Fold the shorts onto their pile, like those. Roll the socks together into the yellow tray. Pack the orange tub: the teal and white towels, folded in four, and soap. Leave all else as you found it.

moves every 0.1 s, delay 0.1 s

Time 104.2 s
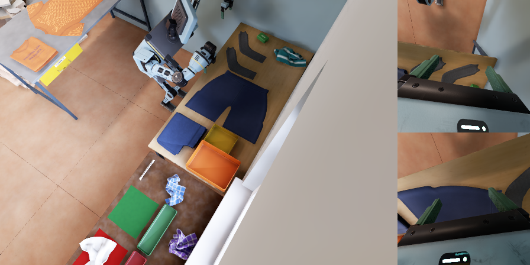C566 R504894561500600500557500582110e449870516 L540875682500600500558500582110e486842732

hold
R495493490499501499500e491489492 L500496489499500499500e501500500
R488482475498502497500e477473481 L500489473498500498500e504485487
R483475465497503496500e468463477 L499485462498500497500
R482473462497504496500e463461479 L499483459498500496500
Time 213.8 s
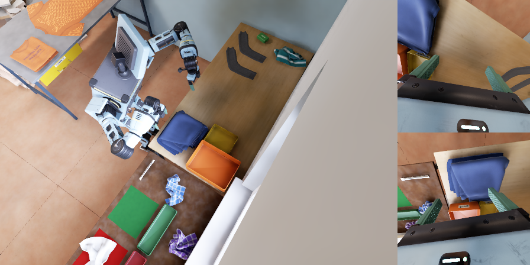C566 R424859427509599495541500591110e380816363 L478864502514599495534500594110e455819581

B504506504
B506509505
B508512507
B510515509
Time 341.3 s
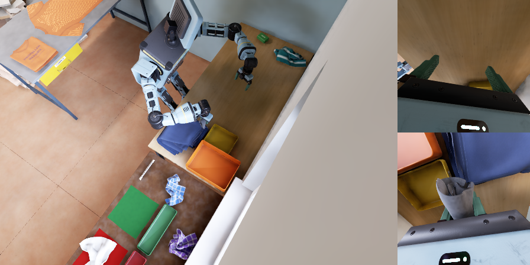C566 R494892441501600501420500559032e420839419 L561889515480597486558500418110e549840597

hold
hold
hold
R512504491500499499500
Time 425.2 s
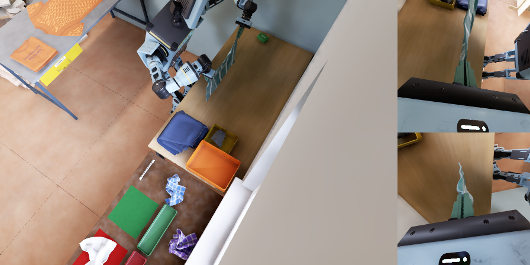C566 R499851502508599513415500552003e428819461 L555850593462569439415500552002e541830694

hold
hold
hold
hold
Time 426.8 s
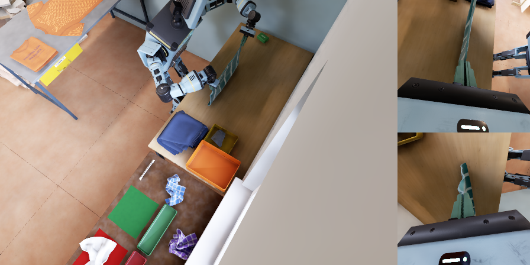C566 R509870496508599514415500552003e432828461 L565868588462570439415500553002e545833688

R521516487501501498500 L521517487
R521517487 L521517487
R522516487501500499500 L521516487
R521517487502500499500 L521517488
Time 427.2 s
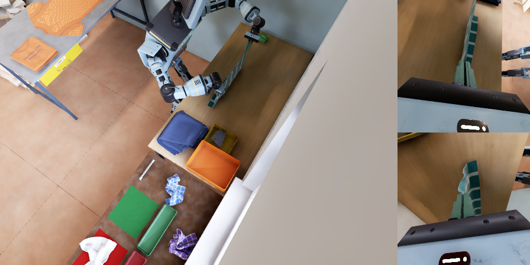C566 R518878490509598515415500552003e437832462 L575875582462570439415500553002e550836679

R519517488 L520518489
R517518489501500498500 L518518490e506504480
R517518489 L517518490
R517518489501501499500 L517518490
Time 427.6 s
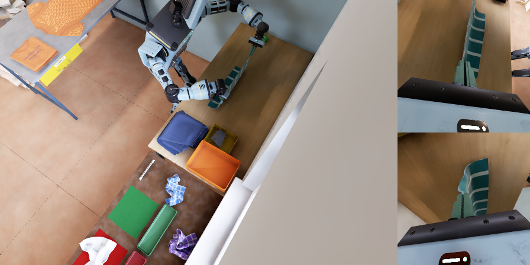C566 R526886484511598518415500552003e443836464 L583883577462569439415500553002e553839670

R517518490501501499500 L516519491
R516518490501500499500 L517518490
R516518489501500499500 L517518490501499499500
R515517490501500499500 L515517491
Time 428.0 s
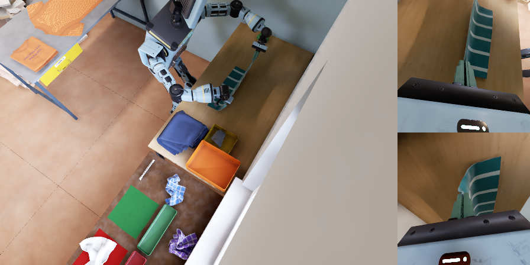C566 R534894480512597520415500552003e449840468 L591892572462569439415500553002e555843659

R510510494 L510510495
L504503499500500500500
hold
hold
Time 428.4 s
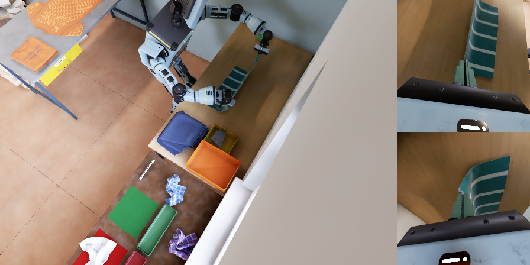C566 R537898478513597520415500552003e453843470 L594895570462570439415500553002e556846652

hold
L500500500
hold
hold
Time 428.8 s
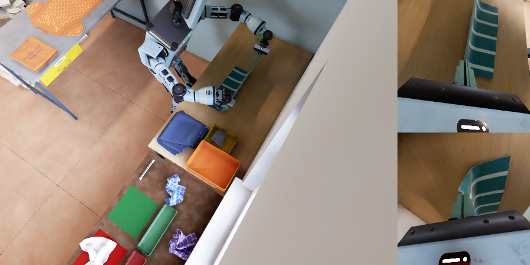C566 R537898478513597520415500552003e453843470 L594895570462570439415500553002e556846652

hold
hold
hold
hold
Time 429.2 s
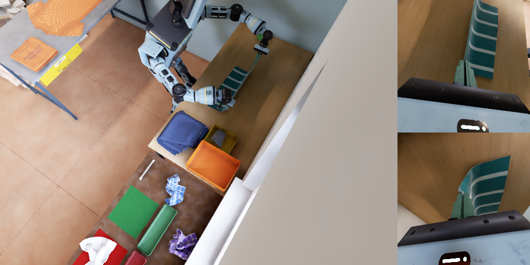C566 R537897478513597520415500552003e453843470 L594895570462570439415500553002e556846652

hold
R499500501500501499500e497497497 L499500500
R493500504500501497500e487497491 L493502504499500498500
R486500508499501495500 L487504508497500496500
R483501511497500495500 L484503510496499495500
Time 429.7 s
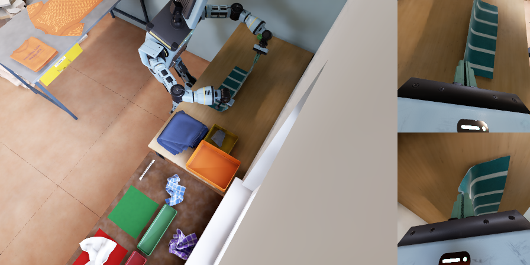C566 R535898479516597520415503553003e450842469 L592896571464570438415503553002e555846655

R483504511497500495500 L482505511496499495500
R484507510497500495500 L483507510497500494500e493498529
R484510510497500495500 L484510509497500494500e493499525
R484511510497500494500 L484510509496500495500e492502524
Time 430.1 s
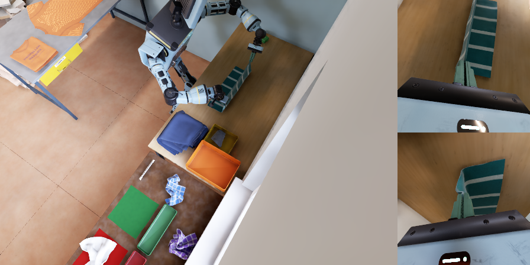C566 R528900484523596515416513552003e440843463 L584898576471569434415513552002e553846669

R483511510497500494500 L484512511496500495500
R484511510497500495500 L485511510497500494500
R485512510497500495500 L484512510497500495500
R486513509496500494500 L486513509497500494500
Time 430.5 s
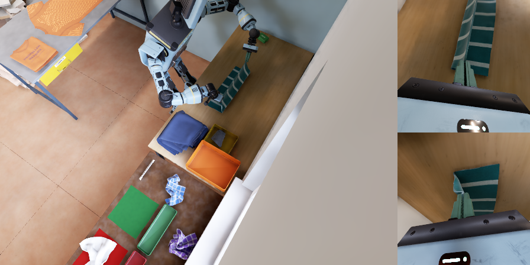C566 R521905488532594510417522552003e430845460 L577903580476568431417523551002e549847680

R486515508496500494500 L487515508496500494500
R487516508496500494500 L487516508496501494500
R487517507496500494500e487506498 L487517508496501494500
R487516507496500493500e486506498 L487516508496500493500
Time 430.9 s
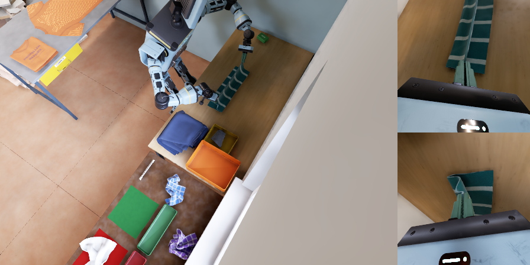C566 R515912492540591504420533550003e423848458 L571910584482566427420533550002e545849687

R488516508496500493500 L487516508497500493500
R489516507497500495500 L489516507497500495500
R491516506497500495500 L492517506497500496500
R492516505497500495500 L492517505497500495500
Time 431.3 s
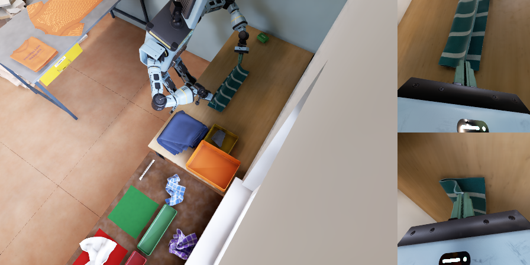C566 R510919495548588499423543548003e418852458 L566917587488563423423543547002e541852693

R492515504498500496500 L492515504498500495500
R495509503 L495509503
R499503501499500499500
hold
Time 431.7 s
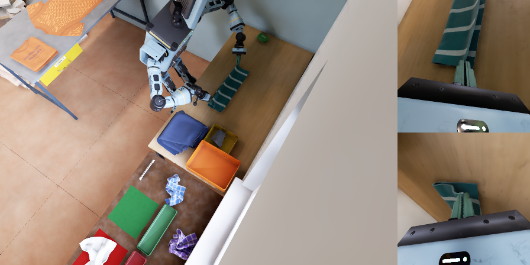C566 R507924497553585497426548547003e415856458 L564923589491562422425548546002e539854695

R500500500
hold
L500500500499500500500
Le497506502
Le495510503
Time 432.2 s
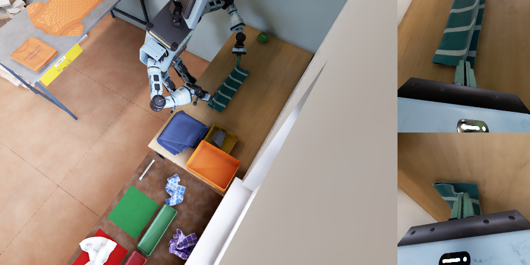C566 R507924497553585497426548547003e415856458 L564923589491561421425548546002e539855695

Le495510503
Le495510502
Le495510502
Le495510502
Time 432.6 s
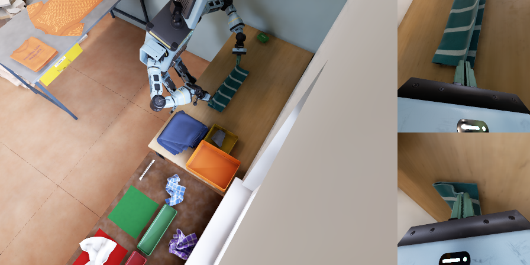C566 R507924497553585497426548547003e415856458 L564923589491561421425548546002e537859696

Le495511502
R500500500500500499500 L500500500500499499500e495509502
R501502499498500497500 L499502500501498496500e495505503
R501503499497500495500 L499504500501497492500
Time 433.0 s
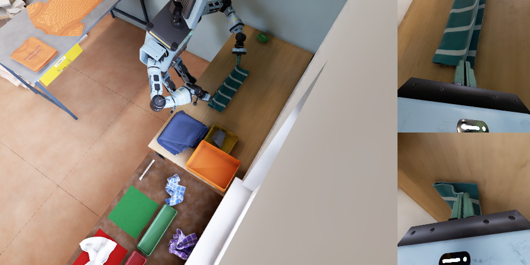C566 R507924497553585497426548547003e415856458 L564923589491561421425548546002e535863697

R500504499497500495500 L500505500500497491500
R501503499496500494500 L501504501500497492500
R501503499496499494500 L500504501501497492500
R501503499496499494500 L500503500501497492500
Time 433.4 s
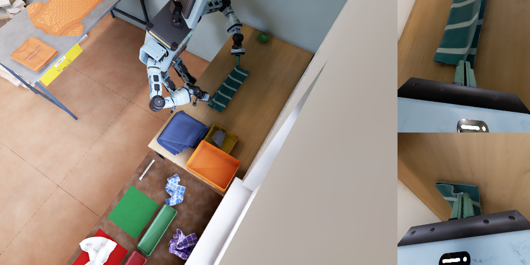C566 R508925496559580493430556544003e413859459 L564925589502562422429556543002e534863698

R501503499496500494500 L500504500501497492500
R501503499497500495500 L499503500500497493500
L499502501500498496500
R500500499
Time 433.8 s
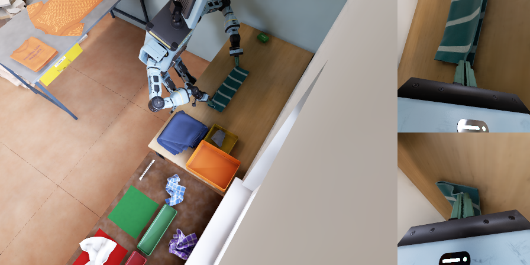C566 R508927496566575489434564540003e411862460 L564926589513562423434564540002e533863699

hold
hold
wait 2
R500499500499500500514 L501499500500500499514
R500499500499500500509 L500499499500500499510
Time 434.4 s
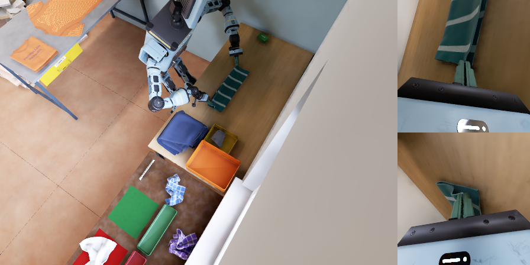C566 R508927496566574489435564540003e411862460 L564926589514562423435564540002e533863699

hold
R500499500500500499505 L500500500500500500505
hold
R499499500 L500499501
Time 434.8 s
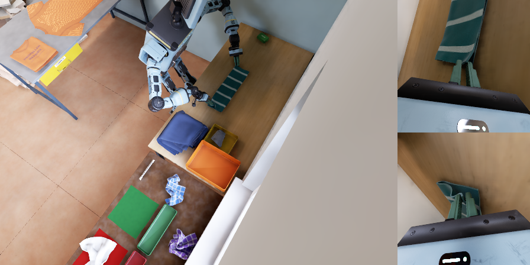C566 R508926496566574488435565540012e411862460 L564926589515562423435565540012e533863699

R495499501 L498499504
R491499501 L496499508
R489499502 L495499509
R489498501 L495498509
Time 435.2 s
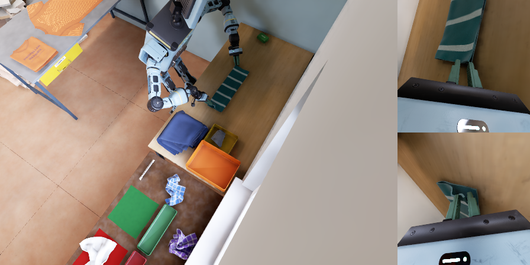C566 R506926496567574488435565540018e409862460 L563926591515562423435565540018e532862701

R489498501 L495499510
R489498501500500500503 L495498510501501500503
R486494501 L495494511
R484489500 L495489514500500500500
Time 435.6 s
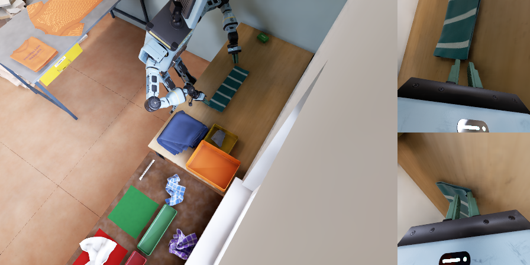C566 R501925497567574488435565540020e405861459 L561925595514562423435565540021e530859704

R483487500 L494487515
R484487501 L495487514
R491492501 L497492508
hold
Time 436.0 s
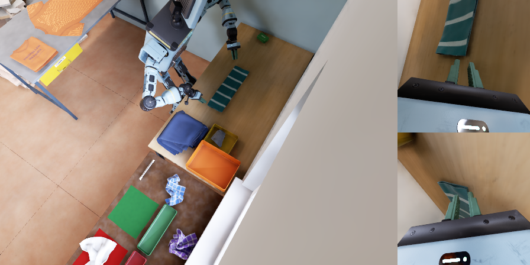C566 R494920497567574488435565540021e397857459 L558920602514562423435565540021e527852709

hold
hold
hold
R499494497503501502503 L497493492503504498504
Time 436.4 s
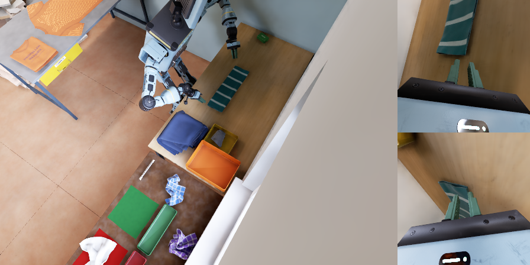C566 R493919497567574488435565540021e397857459 L558919602514562423435565541021e526851710

R499488494505500504506 L495485484507509496506
R500486493506500504500 L495482481509511495500
R500487493507500504500 L494483482509511495500
R499486493507500504500 L494483482509510495500
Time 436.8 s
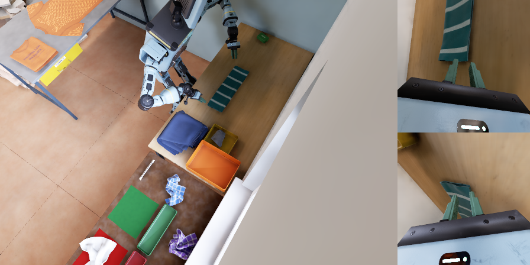C566 R493915495563577493433559544027e395853458 L556914597509568427444564553027e529853707

R499486494507500503504 L494483482509510495504
R500486494507500503500 L494483482509511495500
R500486493507500504500e496487499 L494483482509511495500e518503478
R499486493507500504500 L495483482509510495500e519501475
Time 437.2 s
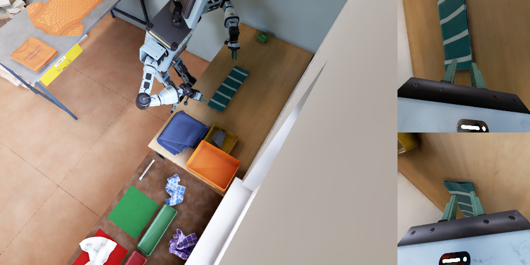C566 R493909492559581501430551550031e392848458 L554906589504577436459560569031e535856699

R499486494507500504504 L495484482509510495505
R499486494507500504500 L491491476510511495500
R500486493506500503500 L488499470510512495500
R500486493506500504500 L487502467510512494500
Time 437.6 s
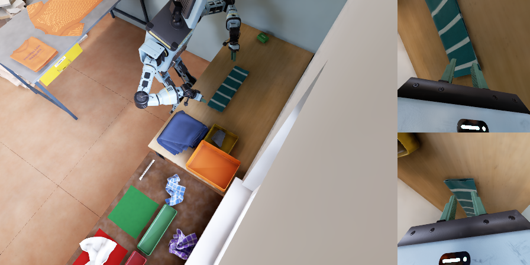C566 R492902489554584510427541555035e390844458 L551900580502585447476551582036e544857686

R499486493507500504504 L488502467510512494504
R499486494507500504500 L487501468510512494500
R499486494507500504500 L487502468511512494500e513496447
R500485494507499503500 L488501468511512494500
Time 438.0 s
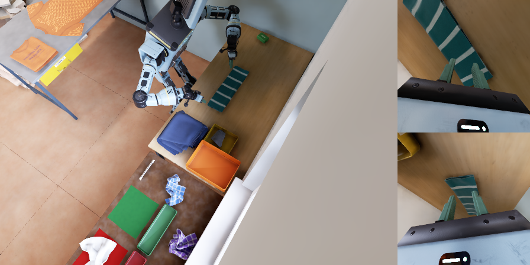C566 R492896486549585519425530559039e390842458 L545901566501592461497539592040e551860664

R500485493507500503504 L488501468510512494504
R499485493507500504500 L488501468510512494500
R499486494506500504503 L488501468510512494500
R500486494506500504500 L488501468510512494500
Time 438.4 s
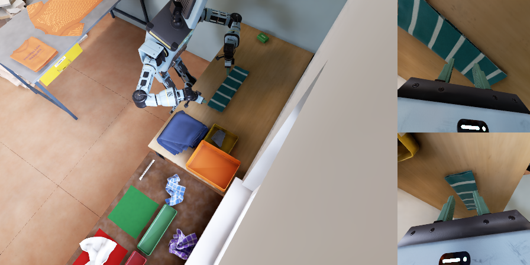C566 R491889483544585528423520561043e390840458 L539902552504597476518523596044e554858640

R500485493507500504500 L488501468510512494504
R499486493507500503500 L489500468510512494500e487487450
R499486494507500503504 L489500468510512494500e484486451
R499485494507500504500 L488500468510512494500e480488453
